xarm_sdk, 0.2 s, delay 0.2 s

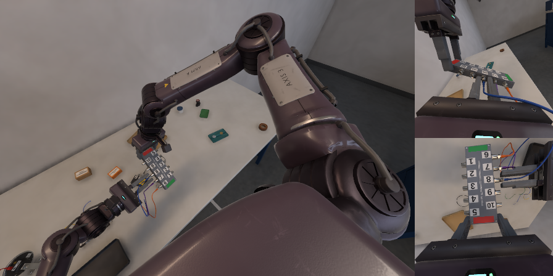R 550 -64 314, 24 28 -93, -30 93 21, 60. L 466 -16 264, 30 -93 -21, -86 -17 -47, 14. Camera 118 -45 846, 50 -38 -78, -60 -80 0
right.set_servo_cartesian([549.6, -63.5, 313.7, 167.5, 17.8, -166.2])
right.set_gripper_position(460)
left.set_servo_cartesian([466.0, -15.8, 263.8, -113.8, -58.8, -141.3])
left.set_gripper_position(107)

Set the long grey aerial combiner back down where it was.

right.set_servo_cartesian([549.1, -63.8, 314.5, 167.4, 17.6, -166.2])
right.set_gripper_position(383)
left.set_servo_cartesian([465.8, -16.0, 263.9, -113.9, -58.8, -141.2])
left.set_gripper_position(21)
